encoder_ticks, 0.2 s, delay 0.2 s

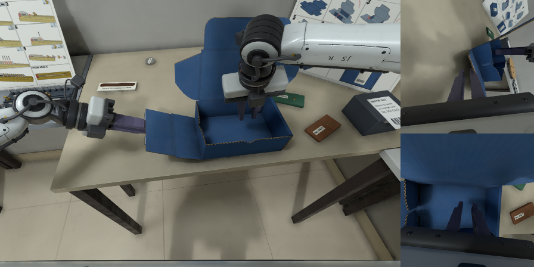R joints 92 29 -99 100 -106 84 68, 514 -133 880, 25 -13 -96, 6 -99 15, 24. L joints 39 58 -53 99 -67 48 11, 481 133 857, 20 -81 -54, -14 -57 81, 14. Torso joints 338. Base. Head 0 54. Camera 143 0 1298, 59 0 -81, 0 -100 0
3096,2376,923,3181,843,3009,2823,24,2491,2707,1442,3180,1286,2596,2172,14,338,0,0,2048,2047,2662

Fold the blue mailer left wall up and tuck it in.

3096,2377,921,3187,837,3009,2829,24,2487,2712,1476,3171,1345,2619,2131,40,339,0,0,2048,2047,2662
